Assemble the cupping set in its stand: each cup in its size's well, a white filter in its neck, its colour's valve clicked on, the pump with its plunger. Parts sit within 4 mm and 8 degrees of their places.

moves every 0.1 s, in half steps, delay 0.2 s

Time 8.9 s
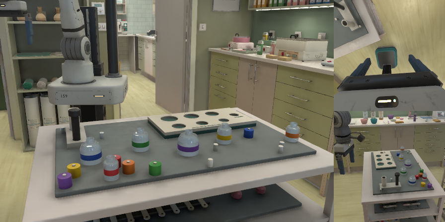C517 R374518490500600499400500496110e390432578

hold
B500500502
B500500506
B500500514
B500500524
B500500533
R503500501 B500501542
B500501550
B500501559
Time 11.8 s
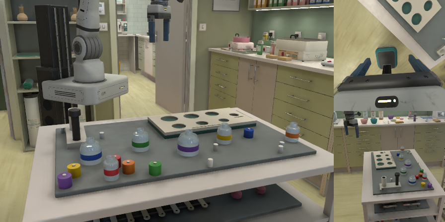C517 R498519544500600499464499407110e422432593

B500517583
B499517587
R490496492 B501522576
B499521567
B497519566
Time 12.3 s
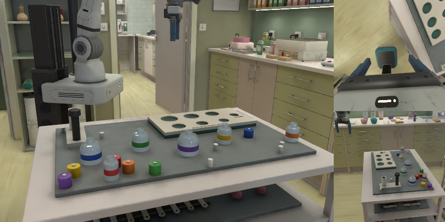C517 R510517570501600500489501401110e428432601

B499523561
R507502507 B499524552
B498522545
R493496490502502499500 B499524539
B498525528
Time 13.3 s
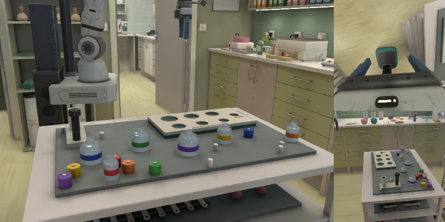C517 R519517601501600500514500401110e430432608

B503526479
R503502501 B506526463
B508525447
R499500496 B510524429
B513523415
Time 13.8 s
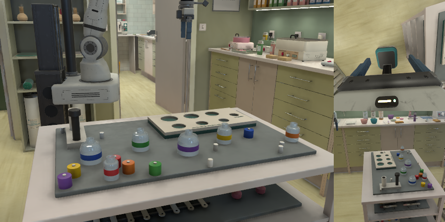C517 R523518602501600500515500401110e435432608

R501500497 B516522402
B518521391
R499500498500502500500 B520519380
B523516373
R501500497 B525514366
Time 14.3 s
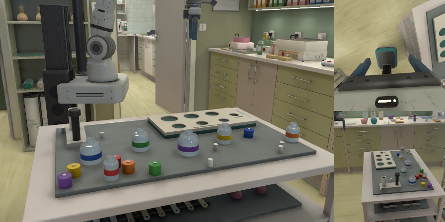C517 R530518584501600500499500400110e444432603

B526512359
B527509354
R501500497 B529505352
B530503350
B531500347
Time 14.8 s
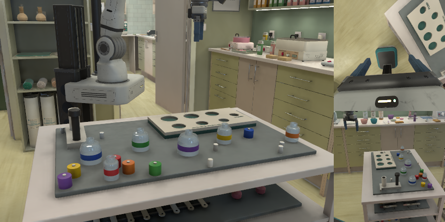C517 R532518550501600500472500404110e455432593

B532496352
B532494357
R498500501 B531492360
B534487374
B535484391
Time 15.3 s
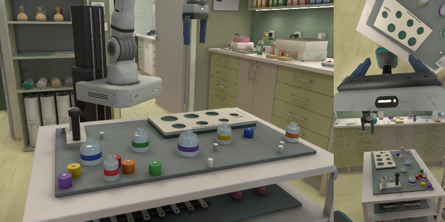C517 R520518511501600500439500421110e463432577

R502506492 B529490408
B527487422
R503498501 B526481446
B521483447
B517482449
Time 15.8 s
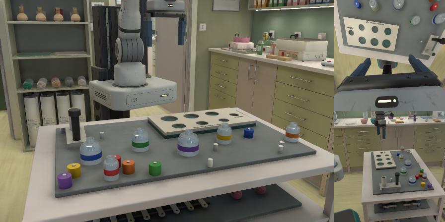C517 R496517476501600499416500446110e466432558

R503494508498498501500 B515479461
B512478465
B508478471
B506476482
B503475489
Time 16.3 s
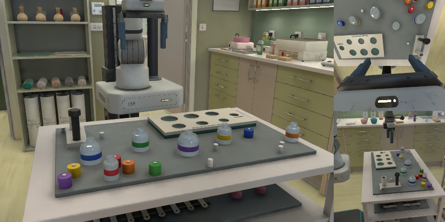C517 R480518460500600499408500462110e466432548

R500502500 B500475492
hold
hold
hold
hold
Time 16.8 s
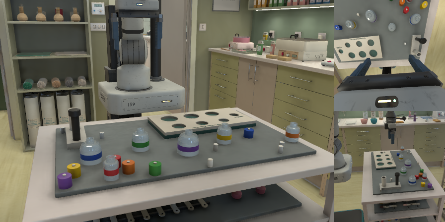C517 R479518459500600499407500464110e466432547

hold
hold
hold
hold
R501510494500500500460 B500500500
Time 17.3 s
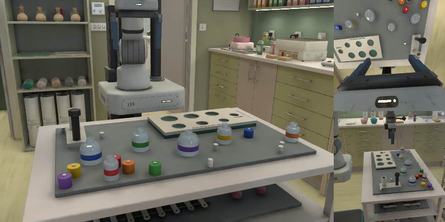C517 R479518459500600499407500464110e466432547

R500524486500500500460
R503544472500500500460
R505560461500498500460
R505574453500498500460
R507584448500498500460
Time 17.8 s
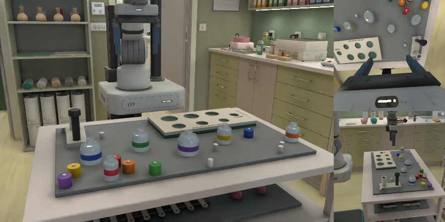C517 R479524454500600499407500464087e467434539

R507590448500498500460
R507590448
R506590451
R505586456500498500500
R504574466
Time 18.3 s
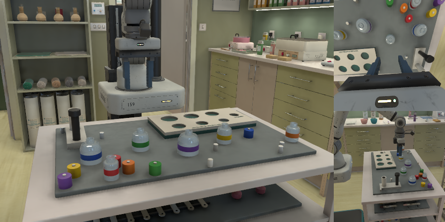C517 R481547441500600500407500463042e470443518

R504558476
R501540487
R501526494500498500500
R499514498
R499506498
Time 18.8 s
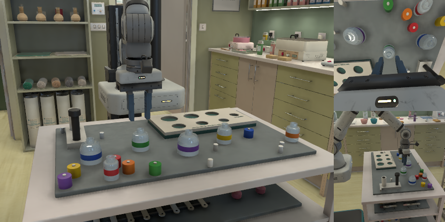C517 R482564434500600500408500462033e472450507

R500502500
hold
hold
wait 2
R499510503
R501522504
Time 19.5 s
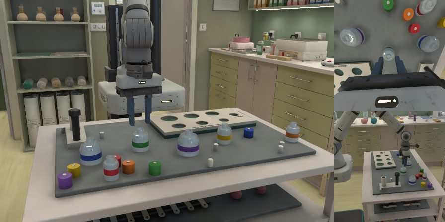C517 R482565433500600501408500461033e472451507

R502528503
R502526503500500500483
R501518502
R500510500
R500504500
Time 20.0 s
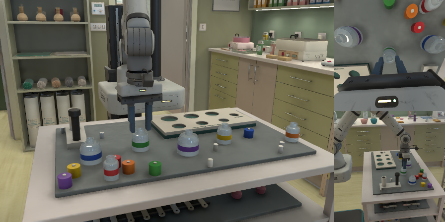C517 R482571434500600501408500461026e473453504

hold
hold
R500502500500500500496
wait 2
R501488502
R507476507
R523464528
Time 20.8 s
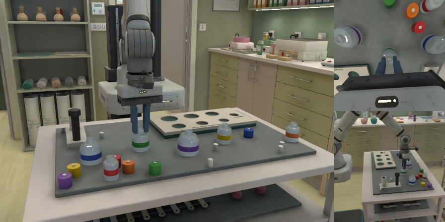C517 R482571434500600500408500461020e473453505

R542460549
R558468567
R569480579
R572490584
R572492584
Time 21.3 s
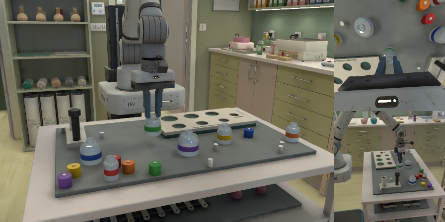C517 R494563448500600500408500461020e477445517

R572494584
R574496583
R574496583
R572494582
R571494583
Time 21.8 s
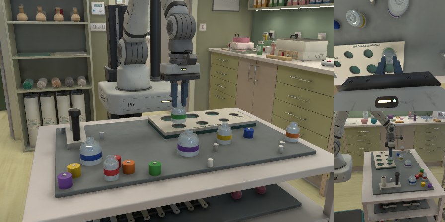C517 R514562470500600500408500461020e483439530

R572496584499500498500
R574496583
R571498580
R561502568
R548506555
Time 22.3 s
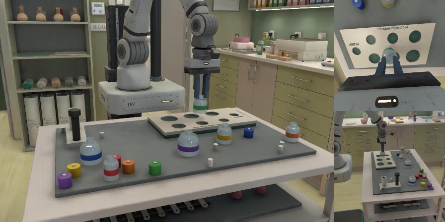C517 R533561492500600499408500461020e488436541

R534510537
R520514523
R509512511
R502506503
hold
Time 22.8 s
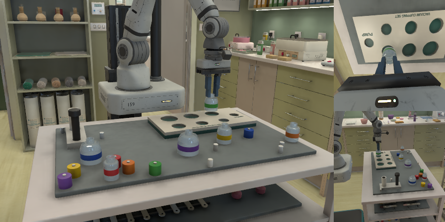C517 R541563502500600500408500461020e492437543

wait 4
R503506498
R506510498
R504514499
R500512500
R500514500
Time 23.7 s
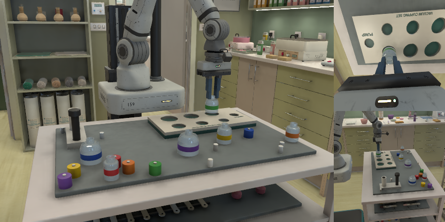C517 R541565501500600500408500461020e494438542

R500514500
R500512500
R500508500
hold
hold
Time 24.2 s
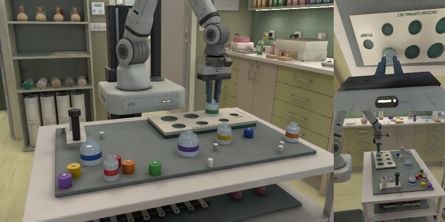C517 R541569501500600500408500461020e496439540

R500500500
hold
hold
hold
R500500500500500500514
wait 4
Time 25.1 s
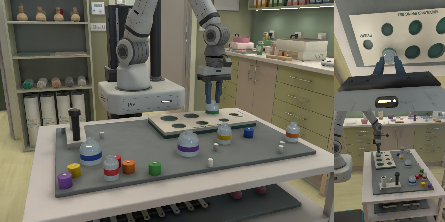C517 R542569501500600500408500461034e496439540

hold
R500486500
R501474494
R500472467
R501480435
R503492405
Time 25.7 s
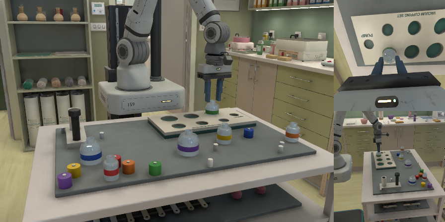C517 R542565500500600500408500461034e494438541

R504502392
R503508388
R503508388
R503508388
R503508391498498501500
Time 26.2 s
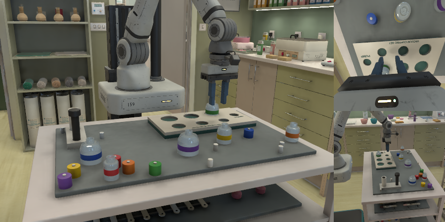C517 R542564474500600500408500461034e498446526

R501512406
R501514425
R503518453
R501518476
R501514490
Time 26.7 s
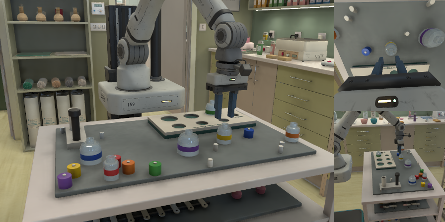C517 R543567450500600500408500460034e501456512

R499506496
hold
hold
hold
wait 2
R499504503
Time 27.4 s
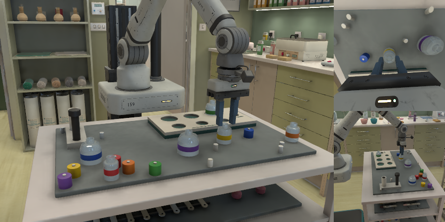C517 R543570448500600500408500460034e502457511

R498508504
R499510503
R501508502500500500482
R500506500
R500504500
hold
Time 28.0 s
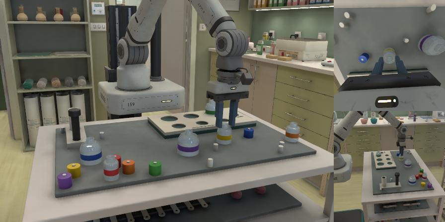C517 R543572448500600500408500460031e502458510

hold
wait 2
R498488501
R492476505
R472462516
R452458529
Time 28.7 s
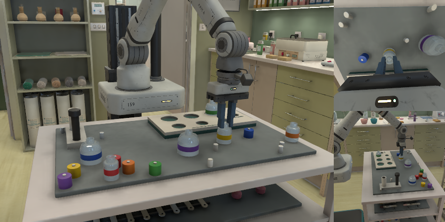C517 R543571448500600500408500460020e501456511

R432464542
R416474550
R411484554
R412492552503500501500
R427500545
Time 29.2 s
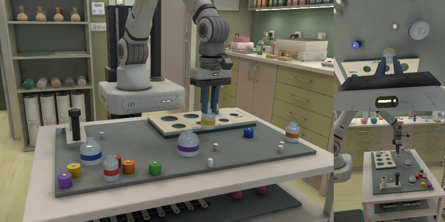C517 R526562458500600499408500460020e489444522

R444504534
R464508521
R478510514
R490510507
R497506502
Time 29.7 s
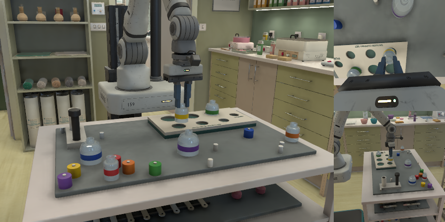C517 R511563467500600500408500460020e482440527

hold
hold
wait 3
R499506498
R501512497
R501514497
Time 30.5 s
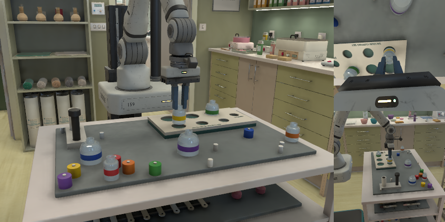C517 R510564467500600500408500460020e483440527

R500512500
R498514501
R500514500
R500512500
R500508500
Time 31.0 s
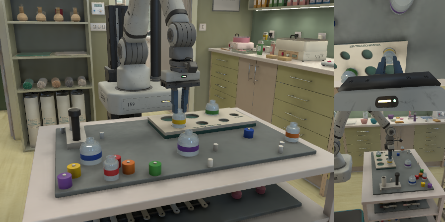C517 R510568467500600500408500460020e484442524

hold
R500502500
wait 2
R500502500500500500514
R500500500
hold
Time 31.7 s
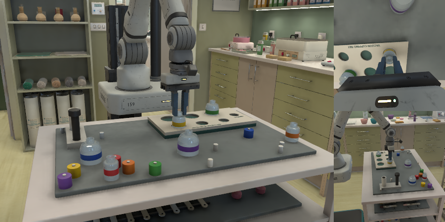C517 R510569467500600500408500460020e484442524

hold
hold
hold
hold
R500486500
R501474494
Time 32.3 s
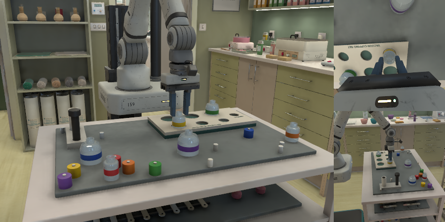C517 R510569467500600500408500460034e484442524

R504470469
R507476441500498500500
R511490414
R514498400500498500500
R513504396
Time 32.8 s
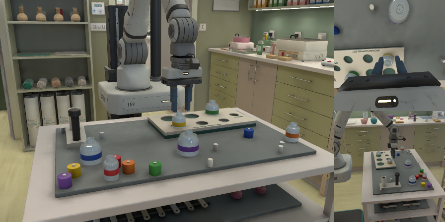C517 R512564456500600500409500459034e484444520

R513506399499498498500
R511508414497498499500
R507512433498498501500
R506516458
R504518476499498498500
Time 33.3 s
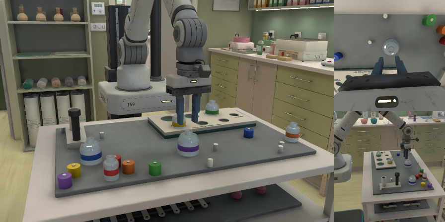C517 R515565432500600500409500458034e488456505

R502512492
R499506498
hold
hold
hold
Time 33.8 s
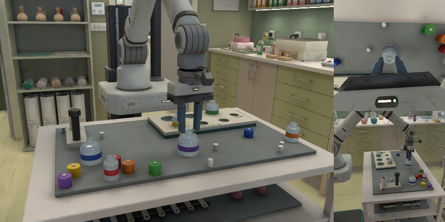C517 R515568429500600500410500457034e488459502

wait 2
R499504503
R499508503
R499510503
R500508500500500500482
R500506500
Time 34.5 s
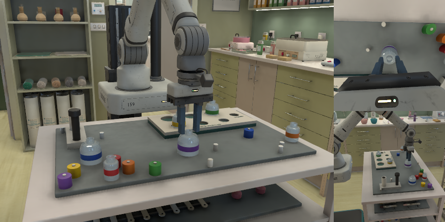C517 R515570429500600500410500457034e488459501

hold
hold
R500500500
hold
hold
